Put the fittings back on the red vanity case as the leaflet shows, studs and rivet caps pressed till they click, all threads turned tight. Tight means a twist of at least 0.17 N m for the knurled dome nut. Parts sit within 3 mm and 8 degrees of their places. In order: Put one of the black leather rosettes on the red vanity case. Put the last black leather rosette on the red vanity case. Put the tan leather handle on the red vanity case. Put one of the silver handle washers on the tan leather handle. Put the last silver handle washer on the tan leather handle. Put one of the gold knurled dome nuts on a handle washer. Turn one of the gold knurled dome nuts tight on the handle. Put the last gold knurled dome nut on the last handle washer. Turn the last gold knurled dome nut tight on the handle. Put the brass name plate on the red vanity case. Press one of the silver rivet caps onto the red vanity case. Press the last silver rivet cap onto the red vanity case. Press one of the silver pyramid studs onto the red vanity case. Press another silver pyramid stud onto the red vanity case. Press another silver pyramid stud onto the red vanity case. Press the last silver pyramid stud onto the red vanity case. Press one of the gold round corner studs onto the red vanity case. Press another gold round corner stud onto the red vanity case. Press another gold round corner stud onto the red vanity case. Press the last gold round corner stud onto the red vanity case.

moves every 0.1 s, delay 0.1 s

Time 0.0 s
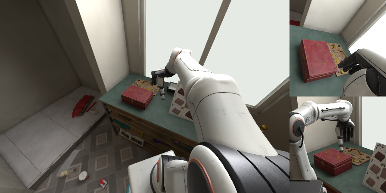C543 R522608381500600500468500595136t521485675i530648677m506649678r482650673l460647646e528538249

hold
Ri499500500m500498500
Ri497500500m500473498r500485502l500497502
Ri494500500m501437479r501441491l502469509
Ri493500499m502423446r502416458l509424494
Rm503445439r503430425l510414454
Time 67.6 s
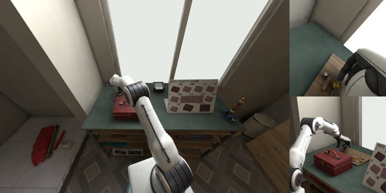C543 R433676448499600502491498600012t524543654i524591657m509561605r486557594l469556584e492575331

Rt500502500i500497500
Rt500504500i500495500
Rt500504500
Rt500503500i501495500
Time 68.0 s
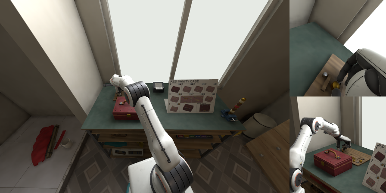C543 R433675448499600502491498600007t524546655i525587657m509561605r486557594l469556584e492575331

Rt500502500i501495500
Rt500502500i501495500
Rt500498500i500499500
Rt500501499i500497498m500500499r500500499l501500499
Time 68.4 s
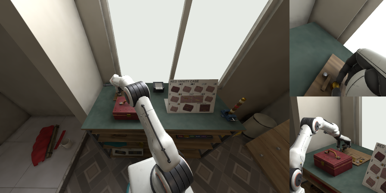C543 R433675448499600502491498600005t524547655i526584658m509561605r486557594l469556584e492575331

Rt501504498i501496497m500500495r500500496l501501496
Rt501505498i501494497
Ri501495498m500500495r500500496l501501496
Rm500500496r500500496l501501497
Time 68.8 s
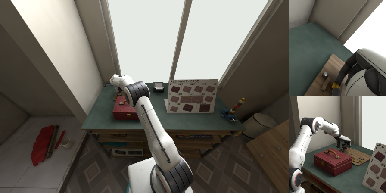C543 R433675448499600502491498600005t524546655i526584657m509562600r486557590l470557580e492575331

Rm500500496r500500496l501501497
Rm500500496r500501496l500501497
Rm500500496r500501496l500500497
Rm500500496r499501496l500500497
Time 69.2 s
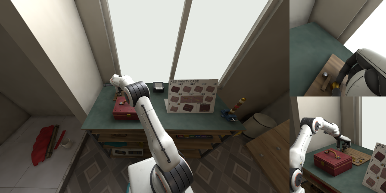C543 R433675448499600502491498600005t524546655i526584657m509562594r486558585l470558576e492575331

Rm500500496r499501496l500501497
R501498500
R501491500m500502498r500502498l500501498
R501481499
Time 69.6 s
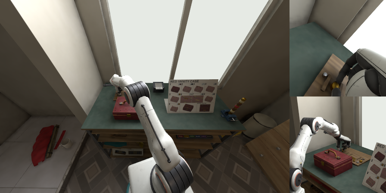C543 R433674448499600502491498600005t524546655i526584657m509562590r486559581l469559573e493575331

R502468495500496500500
R504462488500491500500m500501499r499502499
R508464476500488501500
R512474463499487501500
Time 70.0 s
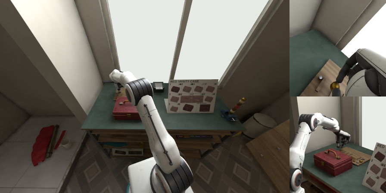C543 R434660443499600502480497598006t524546655i526584657m509564589r485561580l469559572e497565325

R514481455499486500500
R515484453498487500500
R515486452498487500500
R515487452498487501500
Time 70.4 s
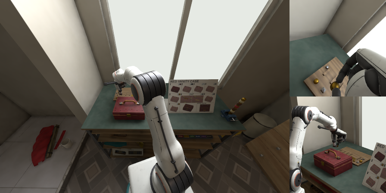C543 R440653423498600502461497592006t524546655i526584657m509564589r485561580l469559572e507550310

R515487453498487500500
R514487453497487500500
R513487454497487500500
R513488459497488500500
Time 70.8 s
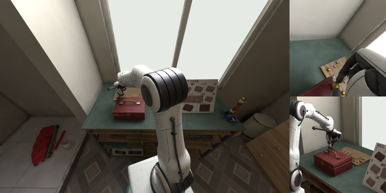C543 R446648403498600502444497582006t524546655i526584657m509564589r485561580l469559572e516541296

R511491465497490500500
R509494472498492500500
R506502483
R503507492
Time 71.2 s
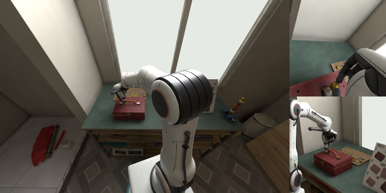C543 R450645392498600501435498576006t524546655i526584657m509564589r485561580l469559572e521538287

R501507498
R501502499
hold
hold
R501499499499500500500
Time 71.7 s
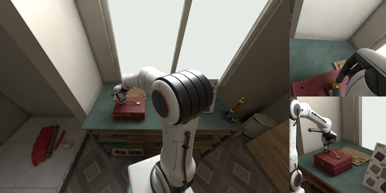C543 R450647391498600499435499576006t524546655i526584657m509564589r485561580l469559572e521538288

R501500500498500501500
R500500500497500502500
R500502500
R501503500
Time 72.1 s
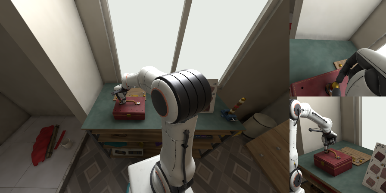C543 R449648391496600496435501576006t524546655i526584657m509564589r485561580l469559572e520539289

R501504499
R501503499
R501503499
R501499499
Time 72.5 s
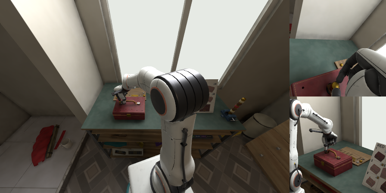C543 R449649391496600496435500576006t524546655i526584657m509564589r485561580l469559572e520539290

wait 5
Rt500504499i500497499
Rt500501500i500499500
Rt500499500i500501500
Rt500498500i500502500
Rt500497500i500503500
Ri499505500m500499505r500499502l500499502
Rt500499500m500499508r500500505l500499505
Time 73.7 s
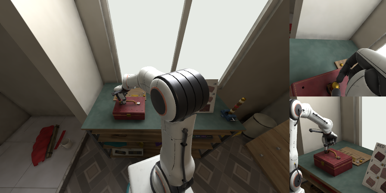C543 R450649391496600496435501576010t524544655i525586657m509564589r485561580l469559572e520539290

Rm500499508r500499507l500498504
R501499499501500500500t500501500m500500508r500499504l501498507
R501499499504500499500m500499508r501496506
R500499498506500498500m500498506r500497505l501500504
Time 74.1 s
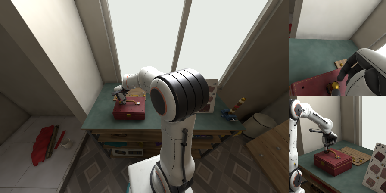C543 R450649391497600497435500576011t524544655i525590657m509563600r486559586l469556579e520539289

Rm499500503r500498505l501500502
Rm499500502r500500503l501500502
Rr500500503
Rm500500501l500499502
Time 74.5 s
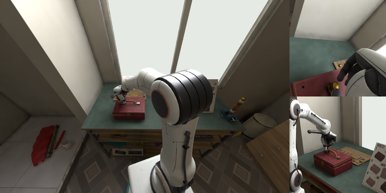C543 R449649391498600502435497576010t524544655i525590657m509562605r486557592l470556583e520538288

Rt500504500i500495500
Rt500505500i500494500
Rl501500500
Rt500499499i501494499
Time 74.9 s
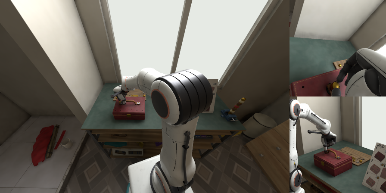C543 R450649391498600502435498576005t524547655i525585657m509561605r486557594l469555585e520538288

R501499500t500498499i501494499
Rt500499499i500499499
Rt500503499i500497498m500500499r500501498l500500499
Rt501505498i501496497m500500495r500500496l500500496
Rr500500496l501501496
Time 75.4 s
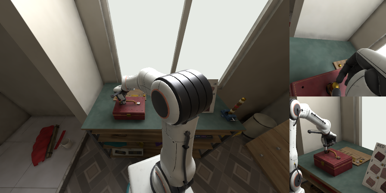C543 R450649391498600502435498576005t524546654i525584657m509562604r486557593l470556584e520538288

Rt501505498i501494497m500500495r500500496l501501496
Rm500500496r500500496l501501496
Rm500500496r500500496
Rm500500496r500501496l500501497
